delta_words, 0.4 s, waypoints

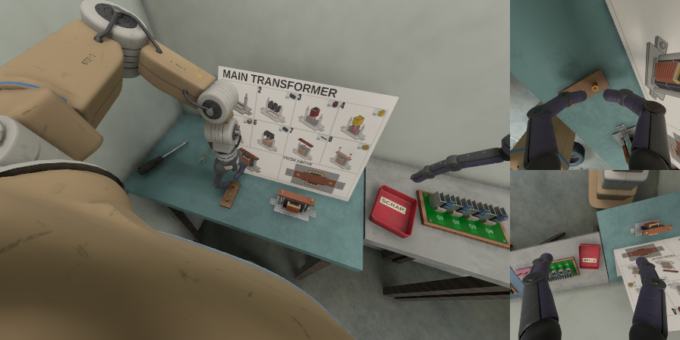R 343 272 138, 0 100 0, -83 0 55, 126, tips 0 -74 146, 0 74 147. L -79 553 341, 0 100 0, 73 0 68, 22, tips 0 20 130, 0 -19 131. Base. Head 34 55. Camera 1499, 0 82 58, 100 0 0

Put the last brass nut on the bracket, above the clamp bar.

R right 0 tipaway 0i500500500 L right 2 down 25 near 3 cw 3t500500500i500499500 B500500500
